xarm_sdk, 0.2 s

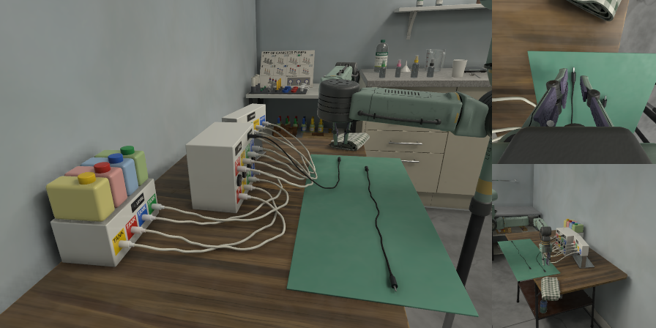R 395 -510 839, -4 -10 -99, -95 32 0, 22. Base. Camera 857 640 1229, -8 -92 -37, -99 10 -4
arm.set_servo_cartesian([394.6, -509.7, 838.6, 179.8, -6.0, -108.9])
arm.set_gripper_position(154)
base.move(0.0, 0.0, 0.0)

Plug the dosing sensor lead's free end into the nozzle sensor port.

arm.set_servo_cartesian([398.1, -501.9, 826.6, 179.8, -6.1, -108.8])
base.move(0.1, -0.1, 0.0)
